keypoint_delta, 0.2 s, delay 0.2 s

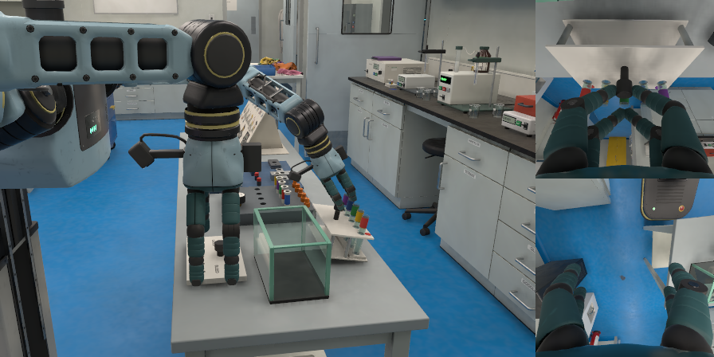R -60 261 532, 0 100 0, -6 0 100, 112, tips 19 -66 131, 19 66 131, -19 66 131, -19 -66 131. L 183 418 1093, 46 88 6, -14 0 99, 16, tips 18 15 130, 19 -17 131, -19 -5 130, -19 6 130. Base. Camera 540, 0 32 95, 100 0 0

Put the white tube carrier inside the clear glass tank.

R499500500501500500501500500 L498416498503501485498501515t500487495i500518492m500517491r500483491
